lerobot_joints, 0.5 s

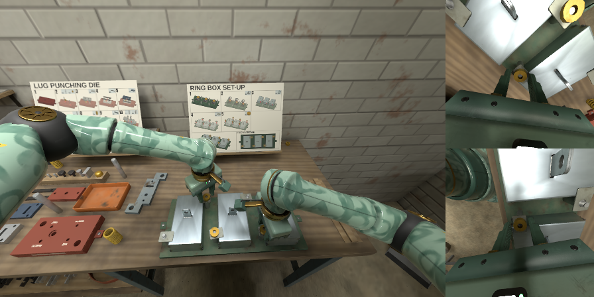R joints 48 37 -64 130 110 -138 -146, 320 -141 86, 0 0 -100, 99 13 0, 36. L joints 100 13 -117 94 114 -76 135, 442 40 88, 0 0 -100, -57 82 0, 36. Torso joints 377. Base. Camera 137 -4 572, 76 -4 -65, -5 -100 0
{"right_j1.pos": 48.5, "right_j2.pos": 37.3, "right_j3.pos": -63.9, "right_j4.pos": 130.0, "right_j5.pos": 110.3, "right_j6.pos": -137.5, "right_j7.pos": -146.4, "right_grip.pos": 33, "left_j1.pos": 100.1, "left_j2.pos": 13.4, "left_j3.pos": -116.8, "left_j4.pos": 94.2, "left_j5.pos": 114.2, "left_j6.pos": -75.9, "left_j7.pos": 135.2, "left_grip.pos": 33, "t1.pos": 376.6, "forward.pos": 0.0, "left.pos": 0.0, "turn_left.pos": 0.0}

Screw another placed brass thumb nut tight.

{"right_j1.pos": 47.5, "right_j2.pos": 37.0, "right_j3.pos": -63.0, "right_j4.pos": 130.1, "right_j5.pos": 110.6, "right_j6.pos": -138.8, "right_j7.pos": -157.4, "right_grip.pos": 0, "left_j1.pos": 101.4, "left_j2.pos": 12.8, "left_j3.pos": -118.3, "left_j4.pos": 94.6, "left_j5.pos": 114.3, "left_j6.pos": -74.2, "left_j7.pos": 146.0, "left_grip.pos": 0, "t1.pos": 376.5, "forward.pos": 0.0, "left.pos": -0.1, "turn_left.pos": 0.0}
